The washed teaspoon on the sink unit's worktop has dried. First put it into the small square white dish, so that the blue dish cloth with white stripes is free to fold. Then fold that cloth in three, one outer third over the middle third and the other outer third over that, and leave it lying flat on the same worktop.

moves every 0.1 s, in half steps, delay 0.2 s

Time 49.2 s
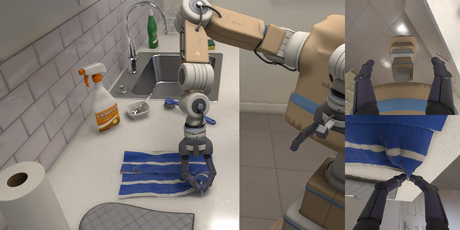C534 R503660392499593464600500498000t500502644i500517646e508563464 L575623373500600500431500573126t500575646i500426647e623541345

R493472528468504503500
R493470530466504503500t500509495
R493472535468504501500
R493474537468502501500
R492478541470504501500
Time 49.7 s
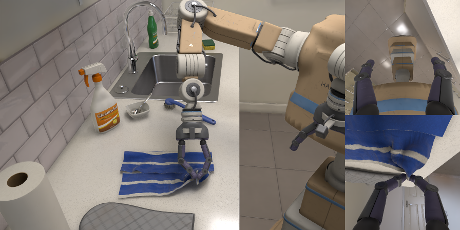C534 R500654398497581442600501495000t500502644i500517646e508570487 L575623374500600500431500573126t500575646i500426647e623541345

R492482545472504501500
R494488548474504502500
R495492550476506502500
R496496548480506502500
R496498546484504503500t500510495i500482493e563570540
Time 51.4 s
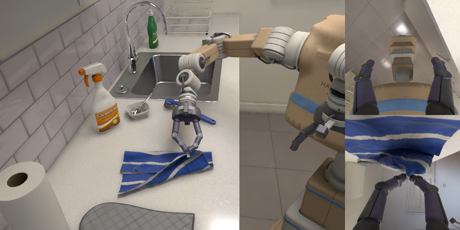C534 R496649420489550414599500487000t500502644i500517646e537611526 L575623374500600500431500573126t500575646i500426647e623541345

R508510543500508498500
R516508542502510498500
R525508536504512500500e551530511
R531508531506512501500e553532509
R528504523504510498500e542522506
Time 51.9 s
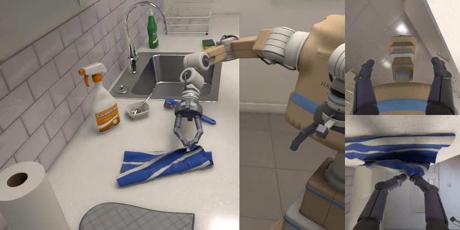C534 R496652430484549414598499481000t500502644i500517646e547615530 L575623374500600500431500573126t500575646i500426647e623541345

R521502514504508498500e528514503
R513500507e514510499
hold
hold
hold
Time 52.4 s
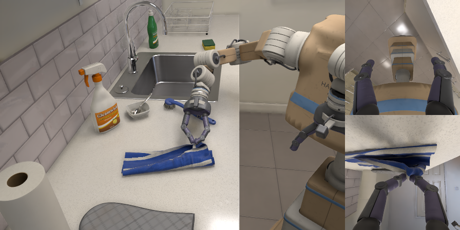C534 R502654436477553418596500473000t500502644i500517646e557622531 L575623374500600500431500573126t500575646i500426647e623541345

R506500499500502500500
R510502497502504500500
R515506493502504500500
R519510492504504498500
R519514492504506498500
R519514492
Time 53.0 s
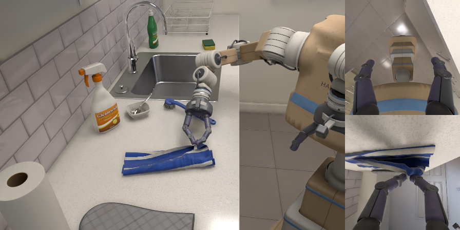C534 R503655435476553419596500471000t500502644i500517646e558622531 L575623374500600500431500573126t500575646i500426647e623541345

R515510493502502500500
R511506495502502500500
hold
hold
hold
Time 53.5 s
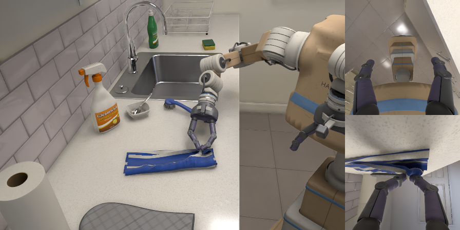C534 R507659433473556421595500468000t500502644i500517646e560624530 L575623374500600500431500573126t500575646i500426647e623541345

R506498501t500505497i500486495
R510498501t500492500i500495498
R514496503t500477502i500505500
R516496505t500479501i500510501
R515494511502498498500t500479501i500512502
R512490517506498499500t500489500i500507501e506494505
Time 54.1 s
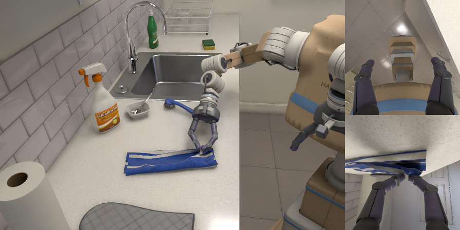C534 R508659433473556422595500467001t500498645i500515645e562625530 L575623374500600500431500573126t500575646i500426647e623541345

R508484523510498497500t500494500e494492501
R504476526514496495500e476486502
R502462526518492496500e455470504
R500450522523492494500e433450504
R501450516523494494500e432442502
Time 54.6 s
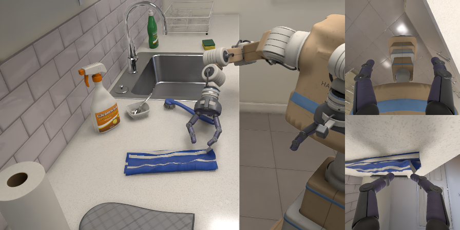C534 R510656439476562425595500469036t500473646i500526647e561622531 L575623374500600500431500573126t500575646i500426647e623541345

R499458508519496494500e440442498
R502474502510496497500
R502490500
hold
hold
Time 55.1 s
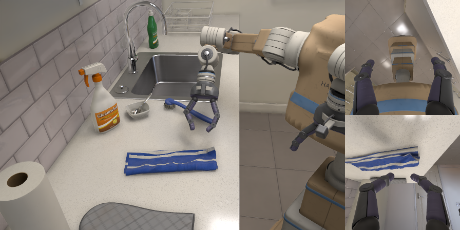C534 R510647443482574435597500474036t500473646i500526647e547610532 L575623374500600500431500573126t500575646i500426647e623541345

hold
R503500494506498497500t500505500i500494500
R501504488513496493500
R498508480521492490500t500505500
R496510474529490487500t500505500i500494500
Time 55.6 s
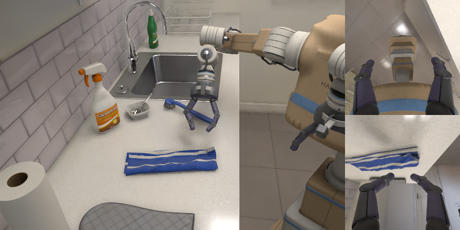C534 R510647443484576437597499475034t500474646i500525647e545609531 L575623374500600500431500573126t500575646i500426647e623541345

R495512471532488485500t500505500i500494500
R495512469532488485500t500505500i500494500
R497512472531488487500t500505500i500494500e425422417 Le498502502
R498514474531488487500t500505500i500494500e438416408
R500516480531490487500t500505500e452414405
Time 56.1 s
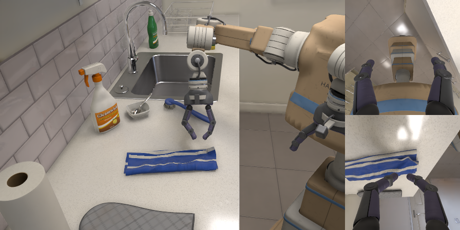C534 R508651436500590457598492483017t500483646i500516647e522591517 L575623374500600500431500573126t500575646i500426647e623541345

R508524483532488485500t500502499i500495498e461424398
R513526489529488487500t500508497i500487494
R519528494527490488500t500501500i500499500
R524524498517494492500i500503501e487484441
R528518503508496497500i500505502e497486470
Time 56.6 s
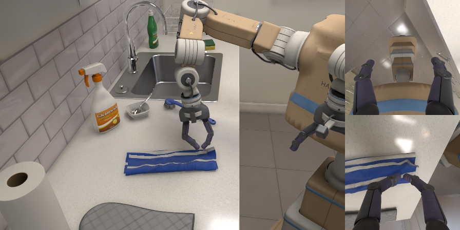C534 R509658432516598487598482491001t500490645i500507645e509571491 L575623374500600500431500573126t500575646i500426647e623541345

R530510505
R528506507500500500500
R528504505
R530502507
R530500507
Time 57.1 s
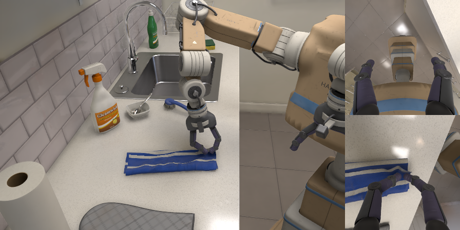C534 R515663433520598496598479492004t500489646i500510646e508568483 L575623374500600500431500573126t500575646i500426647e623541345

R530500507
R528498507
R528496507
R528486505
R526474502
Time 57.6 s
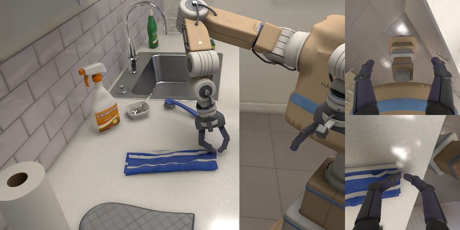C534 R523664434520598496598479492004t500489646i500510646e508569485 L575623374500600500431500573126t500575646i500426647e623541345

R516456495
R505438488
R492426481
R484424476
R486438479e509474489
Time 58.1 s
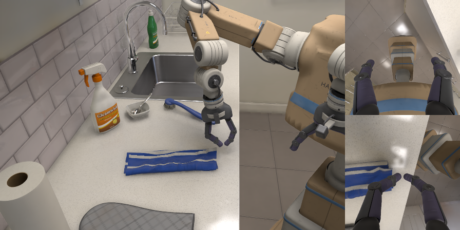C534 R527657434520598495598480492004t500489646i500510646e510564487 L575623374500600500431500573126t500575646i500426647e623541345

R491454485
R497474492
hold
hold
hold
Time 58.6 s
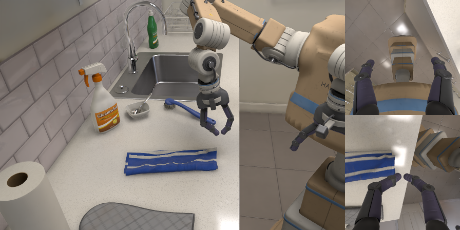C534 R523641429520598495598479492004t500489646i500510646e513557485 L575623374500600500431500573126t500575646i500426647e623541345

hold
hold
R504498500
hold
R504498500
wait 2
R504490498t500487500i500513500
R504478496t500475500i500525500
R503464492t500470501i500534500
R503454488t500474500i500528500
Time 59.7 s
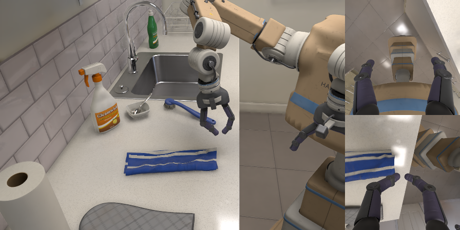C534 R523640429521598496597479492016t500482646i500516646e513557485 L575623374500600500431500573126t500575646i500426647e623541345

R503448488
R503450488
R503460490
R503474494
R502486498
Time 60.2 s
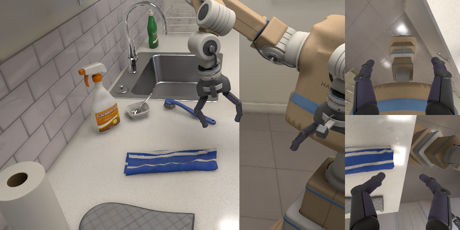C534 R523629426520598495598479492078t500452646i500547647e517551484 L575623374500600500431500573126t500575646i500426647e623541345

R504494500
hold
hold
hold
hold
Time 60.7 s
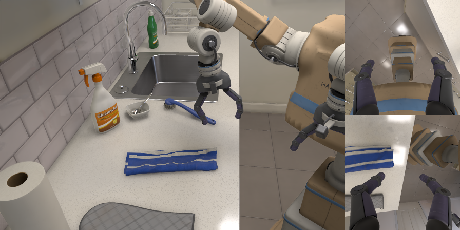C534 R523626426521598496597479492079t500452646i500548646e518549483 L575623374500600500431500573126t500575646i500426647e623541345

hold
hold
hold
hold
hold
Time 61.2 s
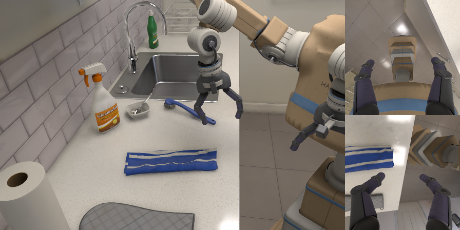C534 R523626426521598496597479492079t500452646i500548647e518549483 L575623374500600500431500573126t500575646i500426647e623541345

done
